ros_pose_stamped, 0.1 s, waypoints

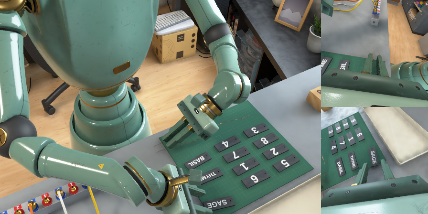R 616 -101 34, 30 63 -72, 90 -43 0, 37. L 435 -46 29, -19 -79 -58, -97 22 1, 13. Camera 840 -399 744, -53 42 -74, 62 78 0
right_pose: {position: {x: 0.6164, y: -0.1006, z: 0.0336}, orientation: {x: -0.783, y: -0.495, z: -0.319, w: 0.201}}
right_gripper: {position: 0.0368}
left_pose: {position: {x: 0.4351, y: -0.0459, z: 0.0286}, orientation: {x: 0.555, y: -0.694, z: 0.284, w: 0.360}}
left_gripper: {position: 0.0132}

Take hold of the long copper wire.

right_pose: {position: {x: 0.6164, y: -0.1006, z: 0.0336}, orientation: {x: -0.781, y: -0.495, z: -0.322, w: 0.204}}
left_pose: {position: {x: 0.4357, y: -0.0573, z: 0.0209}, orientation: {x: 0.557, y: -0.692, z: 0.285, w: 0.361}}
